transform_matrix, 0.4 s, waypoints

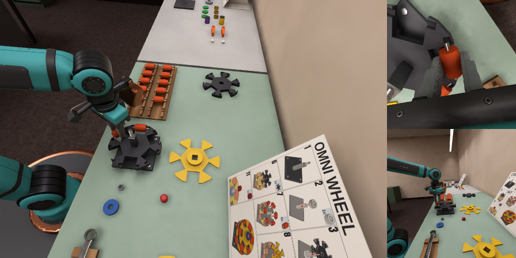R 365 113 62, 0 0 -100, -83 56 0, 26. Camera 590 -260 581, 3 60 -80, 100 2 5
matrix: -0.556 -0.831 0.003 0.365 -0.831 0.556 -0.002 0.113 0.000 -0.004 -1.000 0.062; gripper: 0.026

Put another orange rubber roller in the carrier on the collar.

matrix: -0.556 -0.831 0.004 0.364 -0.831 0.556 -0.002 0.113 -0.001 -0.004 -1.000 0.048; gripper: 0.000
